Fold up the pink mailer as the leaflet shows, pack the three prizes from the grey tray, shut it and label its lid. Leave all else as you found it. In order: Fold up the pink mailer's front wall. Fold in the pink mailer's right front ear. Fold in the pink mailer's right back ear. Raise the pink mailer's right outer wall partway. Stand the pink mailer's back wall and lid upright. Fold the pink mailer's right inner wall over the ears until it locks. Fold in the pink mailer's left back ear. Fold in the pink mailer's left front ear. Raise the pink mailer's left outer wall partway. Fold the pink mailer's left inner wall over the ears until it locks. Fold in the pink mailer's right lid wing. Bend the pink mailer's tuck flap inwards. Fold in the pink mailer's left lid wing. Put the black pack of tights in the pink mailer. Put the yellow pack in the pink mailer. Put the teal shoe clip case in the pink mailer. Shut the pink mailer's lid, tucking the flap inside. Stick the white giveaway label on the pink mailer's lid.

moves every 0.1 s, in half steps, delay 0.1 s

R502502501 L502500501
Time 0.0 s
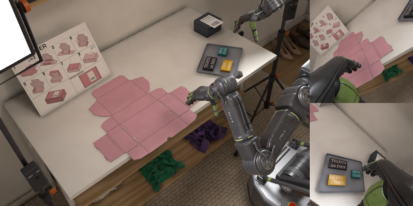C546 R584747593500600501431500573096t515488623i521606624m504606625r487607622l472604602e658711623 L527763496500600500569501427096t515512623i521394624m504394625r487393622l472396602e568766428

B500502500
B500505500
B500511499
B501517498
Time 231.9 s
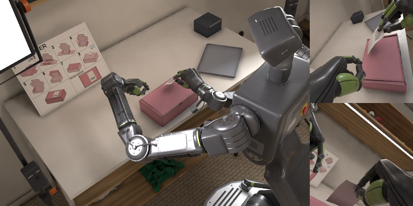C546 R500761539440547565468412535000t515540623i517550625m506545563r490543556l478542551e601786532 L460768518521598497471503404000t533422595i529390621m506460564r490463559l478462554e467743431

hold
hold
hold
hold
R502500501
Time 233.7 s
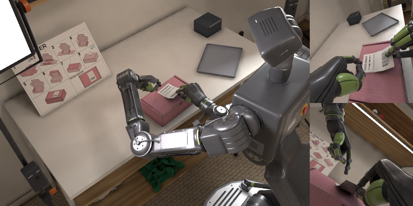C546 R502776533440547564468412535000t515540623i517550625m506545563r490543556l478542551e606789528 L474775530521598497471503404000t533422595i529390621m506460564r490463559l478462554e471748439

L518546516
L511536508
L508526503
L507522500i499501501
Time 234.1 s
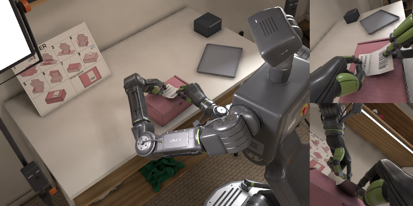C546 R502777533440547564468412535000t516539624i517550625m506545563r490543556l478542551e606789528 L478784534521598498472504404000t533422595i530389621m506460564r490463559l478462554e474752441

Rt502509497
hold
Li498505502
Rt501506498i501492497 Li497505502
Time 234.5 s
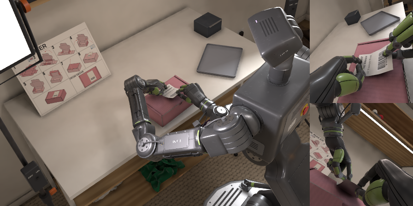C546 R502776533440547564468412535000t516540624i517550625m506545563r490543556l478542551e606789528 L478785534522598500472507404000t533422595i530387620m506460564r490463559l478462554e475754440

R502498501t500502499i500497499 Li497506502
Rt500499500i500501500
R503496500t500497500i500503500 Li497507503
R503496500t500499500i500501500
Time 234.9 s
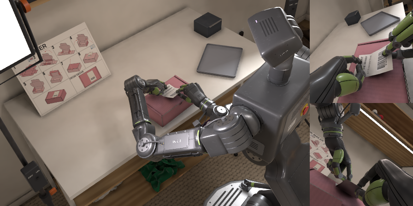C546 R502776533440547564468412535000t516538624i517551625m506545563r490543556l478542551e606789528 L479785534522598501472507404000t533422595i530388620m506460564r490463559l478462554e475754440

R503496500t500499500i500503500 Li497508503
R504496498t500495500i499507500m500500501r500499501l500500501
R513496490t499491500i498511500m500499505r500498504l500498504 Li496508503
R521498478i499508501m500499504r500499503l500499503 Li496508503
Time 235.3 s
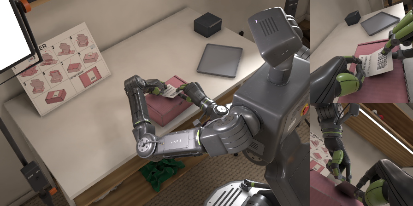C546 R502775533440547564468412535001t516534624i517554625m506545563r490543556l478542551e606789528 L479785534522597501472507404000t533422595i530388621m506460564r490463559l478462554e475754440

R528498469t498492499i499508501m500499507r500499506l501498505 Li495508503
R534494468t499493498i500507500r500499505l501500503 L499516494
R542472494t499483499i499517500m500500505r500500504l500500503 L506514485
R547456530t500479500i499524500r500500502l500500502 L515512476i493508503
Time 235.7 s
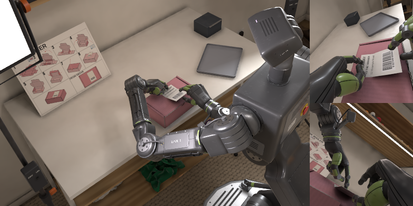C546 R507774528440547564468412535017t515523624i515565626m507543570r490541562l478540556e609790526 L479785534522597501471507405000t533422595i531389621m506460564r490463559l478462554e475754441

R546460559500500497500t501486501i500519500m500500502r500500502e542480551 L521510471i495510503
R541476573496500495500m500500502l501500501e545472561 L527510467
R536484582494500495500l501500501 L527510467i498512504
R535488583494500495500r500499501 L527512467i501511504
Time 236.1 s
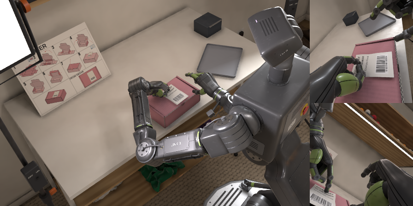C546 R517766539441550563466413536047t515504624i515588626m507543574r490541565l478540558e618786535 L483785530522598500472506404000t533422595i524388621m506460564r490463559l478462554e474755435

R535488581494500495500l500499501 L527512467
R534488578494500495500 L527512467i503511504
R529488569495500494500 L527514467
R522492554 L527514467
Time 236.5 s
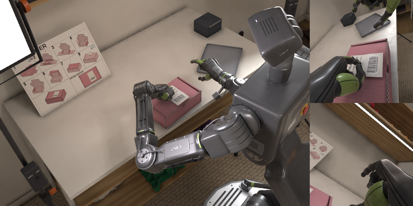C546 R524763556442555560462417540047t515504624i515589626m507543574r490540566l478539560e630777548 L489785524522598500472506404000t533422595i525390621m506460564r490463559l478462554e474757429

R513496527498502499500 L525514466i502510503e496498475
L524514468
R500502500 L517514478i502510502
hold
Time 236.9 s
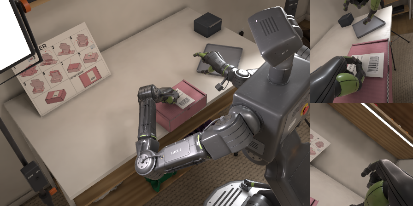C546 R528762563444557560461418542047t515504624i515589626m507543574r490540566l478539560e634772552 L494785519522598500472506404000t533422595i528390622m506460564r490463559l478462554e474757423

L503514492
Li500510503
hold
hold
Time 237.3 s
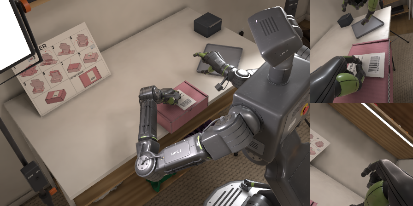C546 R527762564444557560461418542047t515504624i515589626m507543574r490540566l478539560e634772552 L494785518522598500472506404000t533422595i529391621m506460564r490463559l478462554e474757423

hold
R498504499
hold
hold
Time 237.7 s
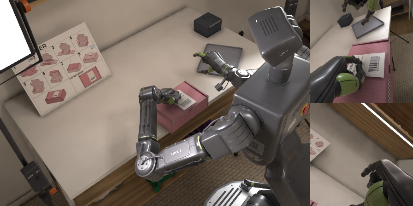C546 R527762564444557560461418542047t515504624i515589626m507543574r490540566l478539560e634772552 L494785518522598500472506404000t533422595i529391621m506460564r490463559l478462554e474757423

hold
L496462489495500504500
L482416484495496504500i499510504
L447408471502488504500i499498500
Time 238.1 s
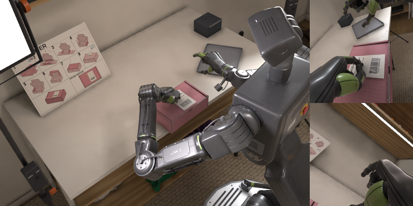C546 R527762564444557560461418542047t515504624i515589626m507543574r490540566l478539560e634772552 L493779517521598499473505404000t533422595i529399624m506460564r490463559l478462554e473756423

L416432452506480505500i500492498
L400446443509474504500i500492497
L402450447511474506500i500495498
L419458455509478504500
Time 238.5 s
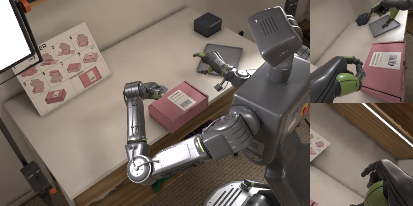C546 R527762564444557560461418542047t515504624i515589626m507543574r490540566l478539560e634772552 L475764507517598508489510401000t533422595i529392622m506460564r490463559l478462554e469748412

L438468466508484503500
L466484482503490502500
L489496494
hold
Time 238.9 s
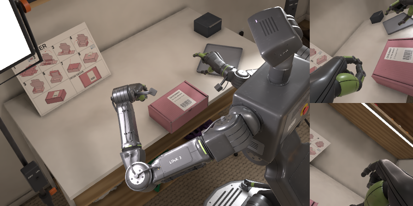C546 R527762563444557560461418542047t515504624i515589626m507543574r490540566l478539560e634772552 L464757501514598514499514401000t533422595i528391622m506460564r490463559l478462554e469743403

L501502498
L508506499500502500500
L539518504497510498500
L574534508492518497500
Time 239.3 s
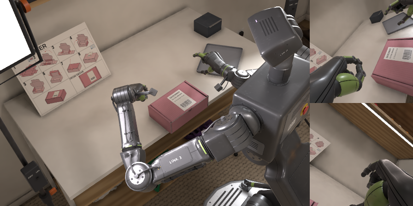C546 R527762563444557560461418542047t515504624i515589626m507543574r490540566l478539560e634772552 L467759501515598512496513401000t533422595i528391621m506460564r490463559l478462554e469744404

L588540508492522497500
L591540508492524497500
L591540508491524496500
L590542510491522496500
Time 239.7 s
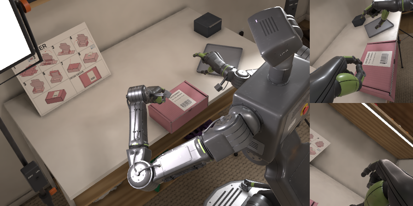C546 R527762564444557560461418542047t515504624i515589626m507543574r490540566l478539560e634772552 L484767503518598504481508402000t533422595i528391621m506460564r490463559l478462554e470748407

L580550512492518497500
L565560516497514498500
L542562517498508499500
L522556514
